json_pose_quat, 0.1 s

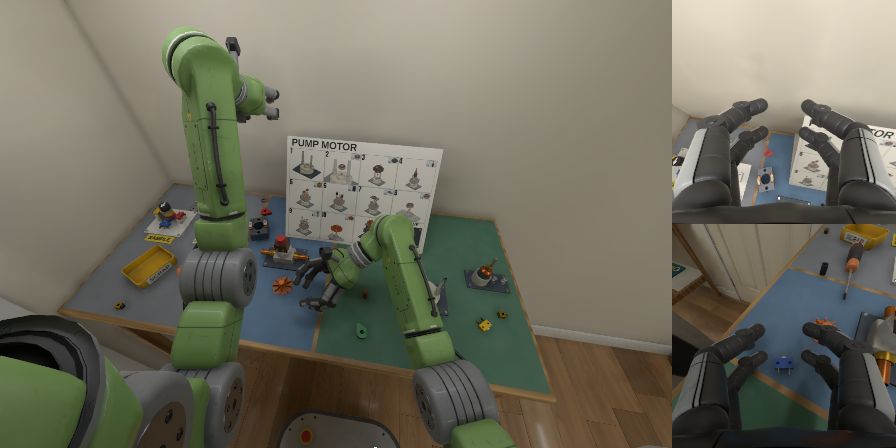R 389 126 58, -39 72 -57, 88 47 -1, 41, tips 18 -28 147, 18 29 147, -18 29 147, -18 -29 147. L 678 280 369, 81 11 -58, 13 -99 0, 36, tips 18 26 147, 18 -26 146, -18 -27 146, -18 27 147. Base. Camera 111 12 634, 66 10 -75, 15 -99 0
{"right": {"position": [0.389, 0.126, 0.058], "rotation": [0.400, -0.456, -0.759, -0.237], "gripper": 0.041, "thumb": [0.018, -0.028, 0.147], "index": [0.018, 0.029, 0.147], "middle": [-0.018, 0.029, 0.147], "ring": [-0.018, -0.029, 0.147]}, "left": {"position": [0.678, 0.280, 0.369], "rotation": [0.033, -0.886, -0.059, -0.460], "gripper": 0.036, "thumb": [0.018, 0.026, 0.147], "index": [0.018, -0.026, 0.146], "middle": [-0.018, -0.027, 0.146], "ring": [-0.018, 0.027, 0.147]}, "base": [0.000, 0.000, 0.000]}

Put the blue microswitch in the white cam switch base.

{"right": {"position": [0.389, 0.126, 0.048], "thumb": [0.018, -0.028, 0.146]}, "left": {"rotation": [0.034, -0.886, -0.059, -0.460], "index": [0.018, -0.026, 0.147], "middle": [-0.018, -0.027, 0.147], "ring": [-0.018, 0.026, 0.146]}}
